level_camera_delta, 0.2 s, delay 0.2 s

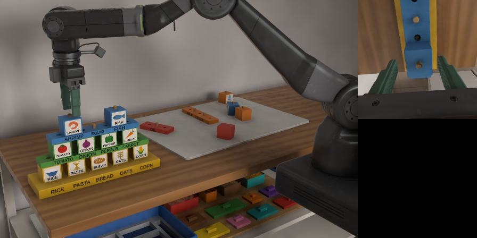R -282 330 1028, 0 100 0, 56 0 -83, 60. Base. Camera 541, 0 33 94, 100 -1 0

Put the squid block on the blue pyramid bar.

R568470576500486500500 B500500500
